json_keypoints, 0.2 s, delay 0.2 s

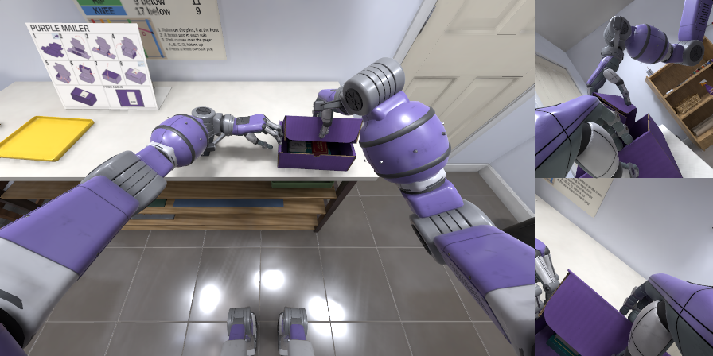R 580 -152 149, 14 0 -99, 99 7 14, 56, tips 15 9 125, 21 81 125, 4 80 125, -13 75 122. L 576 -21 75, -1 -70 -72, 3 72 -70, 26, tips 15 -26 125, 24 -67 126, 6 -68 125, -10 -40 66. Base. Head 0 56. Camera 157 1 492, 56 0 -83, 0 -100 0
{"right": {"points": [563.9, -152.3, 267.6, 542.8, -154.6, 143.5, 617.8, -149.1, 153.9], "thumb": [15.1, 9.2, 124.6], "index": [21.3, 80.8, 125.4], "middle": [3.7, 79.5, 125.2], "ring": [-12.6, 75.2, 122.0]}, "left": {"points": [578.0, 63.0, 160.9, 576.9, -4.1, 58.7, 575.5, -37.2, 91.0], "thumb": [15.2, -26.2, 124.9], "index": [24.0, -67.4, 125.6], "middle": [5.8, -67.6, 125.2], "ring": [-10.0, -40.4, 66.1]}, "base": [0.0, 0.0, 0.000], "head": [0.001, 0.978]}

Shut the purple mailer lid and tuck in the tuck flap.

{"right": {"points": [502.1, -154.6, 211.7, 526.1, -153.1, 88.7, 589.8, -148.7, 122.4], "thumb": [15.3, 14.0, 124.3], "index": [21.3, 78.6, 125.4], "middle": [3.7, 79.7, 125.3], "ring": [-12.6, 75.0, 121.0]}, "left": {"points": [579.0, 62.2, 154.7, 577.2, -8.3, 56.3, 576.5, -31.2, 77.7], "thumb": [15.3, -26.4, 124.9], "index": [23.9, -67.2, 125.6], "middle": [5.7, -56.1, 122.4], "ring": [-10.0, -40.4, 66.2]}, "base": [0.0, 0.2, 0.000]}
